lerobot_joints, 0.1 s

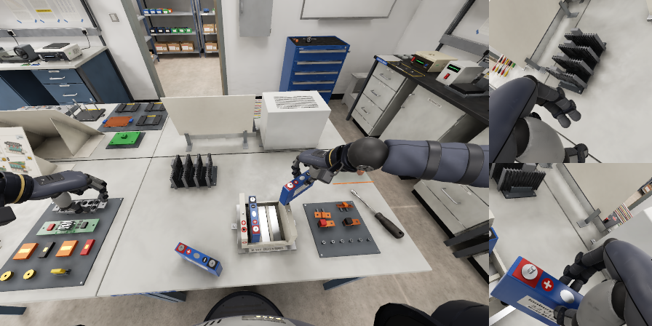R joints 109 68 -123 128 60 -41 42, 467 -212 219, 3 2 -100, 85 52 3, 21, tips 15 27 124, 24 64 126, 6 64 126, -10 42 56, -22 42 51. L joints 112 105 -113 122 97 -56 -21, 392 399 244, 1 0 -100, -82 58 0, 27, tips 15 -26 125, 24 -68 126, 6 -68 125, -10 -40 66, -22 -39 60. Torso joints 864. Base. Camera 131 -5 674, 67 -4 -74, -5 -100 0
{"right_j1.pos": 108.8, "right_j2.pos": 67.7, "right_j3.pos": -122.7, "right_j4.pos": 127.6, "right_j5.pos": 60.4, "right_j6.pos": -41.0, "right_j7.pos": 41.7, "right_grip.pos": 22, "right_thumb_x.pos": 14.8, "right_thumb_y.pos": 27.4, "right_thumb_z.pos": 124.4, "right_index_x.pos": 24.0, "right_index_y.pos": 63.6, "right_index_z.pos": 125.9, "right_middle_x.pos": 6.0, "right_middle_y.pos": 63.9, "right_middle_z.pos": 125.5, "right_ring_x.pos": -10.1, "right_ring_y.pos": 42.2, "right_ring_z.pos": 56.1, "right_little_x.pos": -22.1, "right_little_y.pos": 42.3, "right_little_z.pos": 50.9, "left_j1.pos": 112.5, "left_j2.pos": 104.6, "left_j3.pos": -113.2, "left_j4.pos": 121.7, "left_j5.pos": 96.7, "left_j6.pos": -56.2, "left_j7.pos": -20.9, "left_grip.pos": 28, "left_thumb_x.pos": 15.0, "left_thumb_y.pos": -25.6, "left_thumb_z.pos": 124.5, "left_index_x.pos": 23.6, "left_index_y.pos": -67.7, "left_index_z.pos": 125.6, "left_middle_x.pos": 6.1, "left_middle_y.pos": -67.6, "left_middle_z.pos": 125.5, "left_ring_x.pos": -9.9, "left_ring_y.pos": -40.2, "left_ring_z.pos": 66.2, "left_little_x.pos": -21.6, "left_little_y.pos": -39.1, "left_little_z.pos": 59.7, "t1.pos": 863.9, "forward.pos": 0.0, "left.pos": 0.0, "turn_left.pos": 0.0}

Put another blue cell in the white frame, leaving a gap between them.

{"right_j1.pos": 110.3, "right_j2.pos": 67.3, "right_j3.pos": -123.6, "right_j4.pos": 127.1, "right_j5.pos": 70.0, "right_j6.pos": -37.3, "right_j7.pos": 26.9, "right_grip.pos": 7, "right_thumb_x.pos": 17.9, "right_thumb_y.pos": 53.5, "right_thumb_z.pos": 115.2, "right_index_x.pos": 21.9, "right_index_y.pos": 50.1, "right_index_z.pos": 121.5, "right_middle_x.pos": 5.5, "right_middle_y.pos": 51.3, "right_middle_z.pos": 120.1, "right_ring_x.pos": -10.5, "right_ring_y.pos": 41.7, "right_ring_z.pos": 56.9, "right_little_x.pos": -21.5, "right_little_y.pos": 41.9, "right_little_z.pos": 51.1, "left_j1.pos": 112.5, "left_j2.pos": 104.7, "left_j3.pos": -113.3, "left_j4.pos": 121.7, "left_j5.pos": 96.7, "left_j6.pos": -56.2, "left_j7.pos": -21.0, "left_grip.pos": 28, "left_thumb_x.pos": 14.8, "left_thumb_y.pos": -25.7, "left_thumb_z.pos": 124.5, "left_index_x.pos": 23.6, "left_index_y.pos": -67.7, "left_index_z.pos": 125.6, "left_middle_x.pos": 6.1, "left_middle_y.pos": -67.7, "left_middle_z.pos": 125.5, "left_ring_x.pos": -9.9, "left_ring_y.pos": -40.4, "left_ring_z.pos": 65.6, "left_little_x.pos": -21.4, "left_little_y.pos": -39.1, "left_little_z.pos": 59.7, "t1.pos": 864.4, "forward.pos": 0.0, "left.pos": 0.0, "turn_left.pos": 0.0}
